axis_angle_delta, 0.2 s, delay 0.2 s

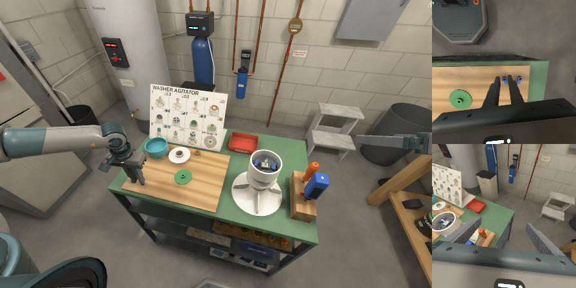R 611 -362 346, 69 35 -63, 37 -92 -11, 128. L 453 445 60, -1 0 -100, -12 99 0, 22. Base. Camera 133 20 704, 68 17 -71, 24 -97 0

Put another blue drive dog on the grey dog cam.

right position: 0.0 0.0 0.0; rotation: 0.99 -0.13 0.05 0.1
left position: 0.1 -0.1 -0.6
base: 0.0 0.0 0.0
